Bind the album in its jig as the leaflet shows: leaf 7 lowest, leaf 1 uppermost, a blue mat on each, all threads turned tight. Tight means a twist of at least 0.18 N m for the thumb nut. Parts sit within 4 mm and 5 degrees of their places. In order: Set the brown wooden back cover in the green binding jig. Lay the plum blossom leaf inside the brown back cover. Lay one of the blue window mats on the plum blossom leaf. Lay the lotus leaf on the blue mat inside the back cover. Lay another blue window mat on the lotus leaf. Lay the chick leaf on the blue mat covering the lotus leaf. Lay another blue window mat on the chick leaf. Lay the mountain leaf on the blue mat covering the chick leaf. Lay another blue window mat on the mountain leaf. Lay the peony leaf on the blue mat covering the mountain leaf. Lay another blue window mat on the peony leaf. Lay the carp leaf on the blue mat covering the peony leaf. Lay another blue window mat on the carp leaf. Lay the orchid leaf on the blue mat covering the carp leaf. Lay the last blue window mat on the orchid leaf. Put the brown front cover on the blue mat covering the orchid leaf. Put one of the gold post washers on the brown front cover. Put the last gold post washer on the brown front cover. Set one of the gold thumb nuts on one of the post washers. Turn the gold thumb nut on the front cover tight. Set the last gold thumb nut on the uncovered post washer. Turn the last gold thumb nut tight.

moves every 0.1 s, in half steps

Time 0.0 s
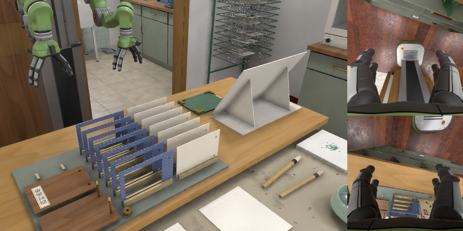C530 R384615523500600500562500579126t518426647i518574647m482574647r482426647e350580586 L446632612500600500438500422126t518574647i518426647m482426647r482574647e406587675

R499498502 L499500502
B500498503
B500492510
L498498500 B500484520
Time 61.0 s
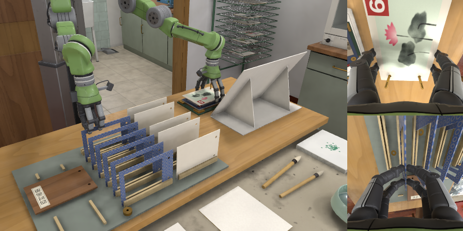C530 R438633459508599489560486421000t518493648i518509647m482508648r482492647e402589535 L547657577499600499439500579119t518568647i518433648m482433647r482567647e485574618

R499476504t500516492i500479490m500477488r500518490 L499526502
R496468507t500520489i500475486m500473484r500523486 L497514503t500487503i500521504m500522504r500478504
R486466518502498501500m500474485r500522487 Lt500495501i500507502m500507502r500492502
R476472530505496505500r500521488 Lt500501500i500499500m500499500r500500501
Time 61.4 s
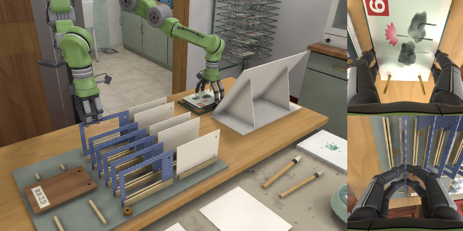C530 R436627462508599490561487422000t518494647i518507646m482506647r482493645e402587536 L547659576499600500439500579121t518569647i518432647m482431647r482568647e486573617

R472482539508496506500t500518490r500522488 Li500499500m500499500r500501500
R471490544510496506500e491498521 Lt500501501i500499501m500499501r500501501
R476494547510496506500 L497492503t500502501i500499501m500499501r500501501
R486496546511496504500 L495482503497502497500t500503500m500499500r500502500
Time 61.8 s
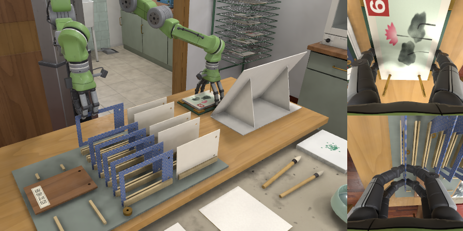C530 R431625470504600496564495424000t518494647i518507646m482506647r482493646e399586540 L547659576499600499439500579126t518572648i518429648m482429647r482571647e485574617

R502500545511498502500 L485470508493506489500t500502500m500499500r500501500e457548529
R516502541513500501500 L475460514488512482500i500499500m500498500r500502500
R525504537512502499500 L464456521484516475500t500501499i500498499
R531506536510502498500 L457456527478520468500i500498499m500499499r500501499
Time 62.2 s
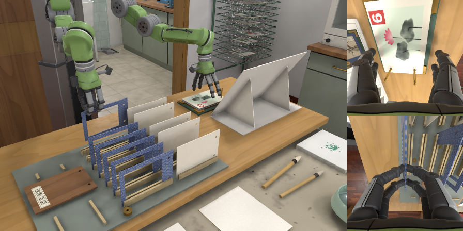C530 R434626478504600504564501423000t518494647i518507646m482506647r482493646e399583543 L542651579513599490448516584126t518574647i518428648m482427647r482573647e472586626

R540506538510502498500 L449456529475524463500i500498499
R554502545513502495500 L444450532471528457500e376570585
R566500554515504494500 L438446535468530452500m500499500r500501500e369562591
R579494565517504494500 L437444536466530451500e365548590
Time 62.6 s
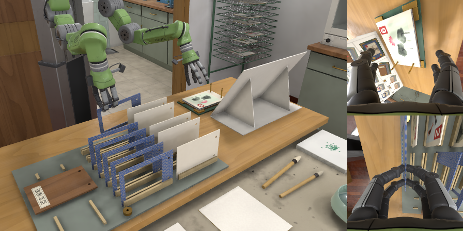C530 R447627489506599514562507422000t518494647i518507646m482506647r482493646e401580544 L531640584538585465475546585126t518574647i518426647m482426646r482574646e446601643

R587488574517504492500 L438444535466530451500
R592486583517506492500 L440448535468530450500
R589488590519506495500 L446452531470528454500
R587494599524506496500e526500506 L460462524478520466500e439500527
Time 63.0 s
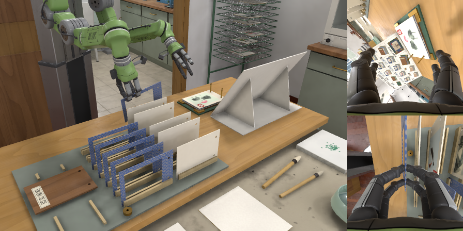C530 R465625507510596526560515421000t518494647i518507646m482506647r482493646e406576546 L520629590552560440510566574126t518574647i518426647m482426647r482574647e420605658

R582502604526504498500 L477476516484512477500
R579508607526504498500 L489488507
R577508609524506498500 L495496503
R572512614524506498500e522512513 Le498498500
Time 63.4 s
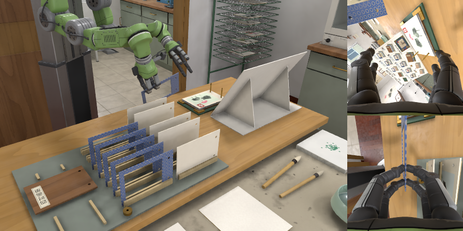C530 R482626529511590542557529423000t518494647i518507646m482506647r482493646e411576547 L518627591554553435517569571126t518574647i518426647m482426647r482574647e413605661

R570512615526506496500
R565512616527506494500
R561512617527508494500
R556514614527510494500
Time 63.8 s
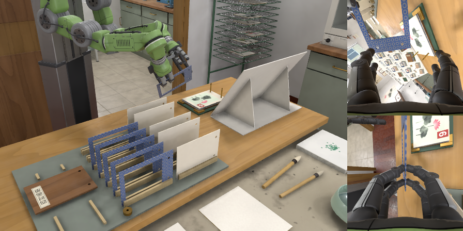C530 R495629554515581557554542427000t518494647i518507646m482506647r482493646e416579551 L518627591554553435517569571126t518574647i518426647m482426647r482574647e413605661

R550514605525510492500
R535510578520506491500
R520506549513504493500
R509502522507504496500
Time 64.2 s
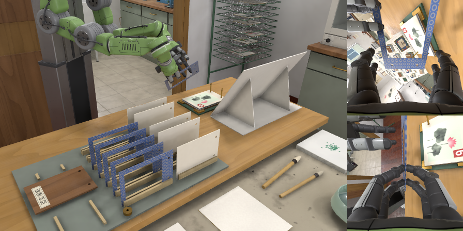C530 R502631569521573566553548430000t519494647i518507646m482506647r482493646e417582554 L518627591554553435517569571126t518574647i518426647m482426647r482574647e413605661

L498498500
hold
hold
hold
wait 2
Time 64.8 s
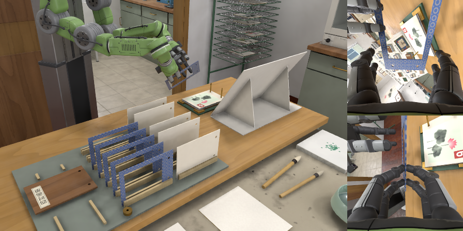C530 R503631569521572566552549430000t518494647i518507646m482506647r482493646e417582554 L518627591554553435517569571126t518574647i518426647m482426647r482574647e413605661

hold
L504510489502502501500
L511520477503502503500
L514522474503502503500
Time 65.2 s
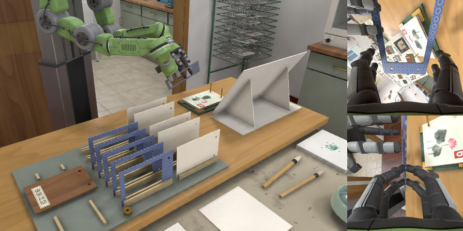C530 R503631569522572566553549430000t518494647i518507646m482506647r482493646e417582554 L519630588553555435517568571126t518574647i518426647m482426647r482574647e416605660

Ri500475485m500475486 L513520478501502504500
L507512486
L503504493500500502500t500497500i500502500m500503500r500497500
R496498501 L498502499t500495500i500505500m500505500r500495500
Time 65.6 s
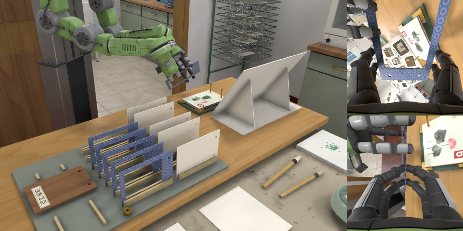C530 R503631569521572566552549430000t518494647i518507646m482506647r482493646e417582554 L521632585551556435516568572126t518572647i518428647m482428647r482572647e420606659

Lt500495500
Lt500496500i500504500m500504500r500496500
Lt500500501i500501500m500501500r500499500
Lt500494502i500512503m500512503r500488503
Lt500485504i500524505m500523505r500477505
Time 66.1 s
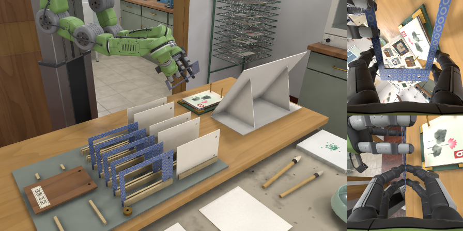C530 R503631569521572566553549430000t518494647i518507646m482506647r482493646e417582554 L521632585551556435516568572122t518569647i518431647m482431647r482569647e420606659

Lt500480504i500531505m500530505r500470505
Rt500514493i500481490m500481491r500517492 Lr500471504
R498498499t500505498i500493497m500493497r500506497 Li500529504
R498496499t500499500i500501500m500501500r500499500
R498496499t500499500i500501500m500501500
R497496497t500499500i500501500m500501500r500499500
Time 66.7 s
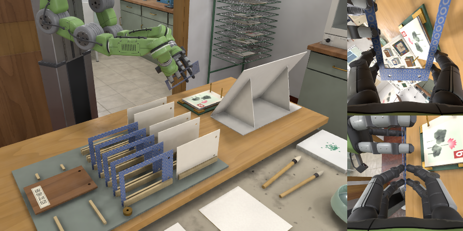C530 R503631569521572566553549430002t518492647i518509647m482509647r482491646e417582554 L521632585551556435516568572119t518568648i518433647m482433647r482567647e420606659

R496492493t500498499i500502499m500502499r500498499
R493486487498498500500t500494499i500505499m500506499r500494499 L498500500502500500500
R484482467492498502500t500493499i500506500m500506499r500493500 L501500498505498503500
R474480444486496503500t500495500i500504501r500495501 L508502492509494510500
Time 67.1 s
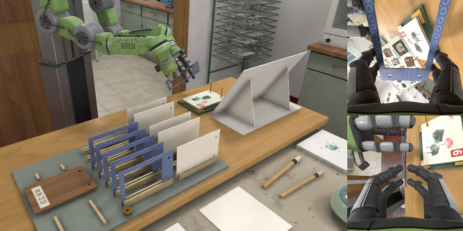C530 R501628565521573565553547430011t518487647i518513646m482513646r482487645e416581553 L521633585551558436515567573119t518568648i518433647m482433647r482567647e420606658

R464484418477494506500m500502500r500499501e499488486 L517506484515486521500
R456490400469492507500r500500501 L523512476522478532500e571490463
R449492389465492508500 L530516470525474537500e589488444
R445494388461492509500 L532518470528472541500
